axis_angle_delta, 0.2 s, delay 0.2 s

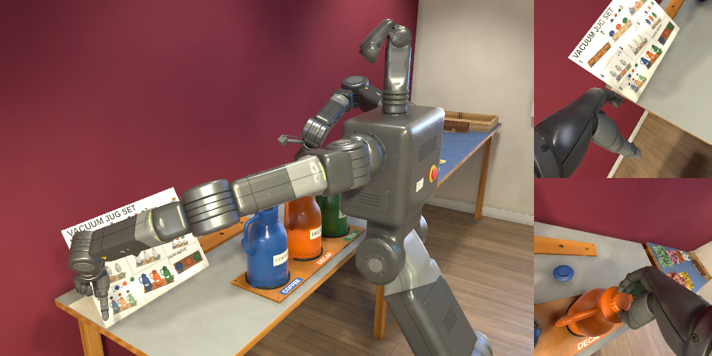R 365 -165 286, 0 0 -100, 72 -70 0, 26, tips 4 26 123, 24 65 125, 7 69 125, -10 43 56, -22 42 51. L 486 572 164, 0 0 -100, -86 51 0, 92, tips 15 6 125, 23 -101 125, 6 -100 125, -10 -41 66, -21 -39 59. Base. Camera -410 1107 811, 56 -76 -33, -81 -58 -2

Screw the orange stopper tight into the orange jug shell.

right position: -0.1 -0.1 -0.1; rotation: -0.24 0.39 -0.89 1.0; gripper: 2.6; thumb: 0.0 -0.1 0.0; index: 0.0 0.2 0.0; middle: 0.0 0.1 0.0; ring: 0.0 -0.1 0.0; little: 0.0 0.0 0.0
left position: 0.0 0.0 0.0; rotation: 0.92 0.40 -0.04 0.1; gripper: 9.2; thumb: 0.0 0.0 0.0; index: 0.0 0.1 0.1; middle: 0.0 0.0 0.0; ring: 0.0 0.0 -0.1; little: 0.0 0.0 0.0
base: 0.0 0.0 0.0
